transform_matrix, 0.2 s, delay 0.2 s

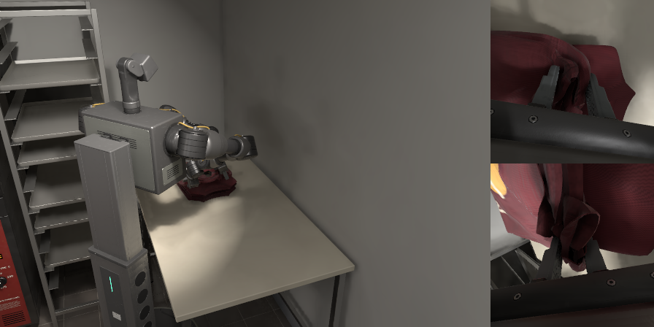R 489 101 81, 44 56 -70, -37 -60 -71, 26. L 660 -25 83, 44 -3 -90, -63 -73 -28, 36. Base. Camera -1003 -1075 1079, 79 44 -43, 49 -87 1
right matrix: 0.817 -0.371 0.440 0.489 -0.573 -0.599 0.559 0.101 0.057 -0.709 -0.703 0.081; gripper: 0.026
left matrix: 0.644 -0.625 0.441 0.660 -0.684 -0.729 -0.035 -0.025 0.343 -0.279 -0.897 0.083; gripper: 0.036
base: 0.000 0.000 0.000

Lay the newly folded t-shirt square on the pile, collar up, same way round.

right matrix: 0.820 -0.393 0.417 0.463 -0.570 -0.635 0.521 0.066 0.060 -0.665 -0.745 0.079; gripper: 0.028
left matrix: 0.635 -0.619 0.463 0.634 -0.676 -0.735 -0.056 -0.059 0.375 -0.277 -0.885 0.086
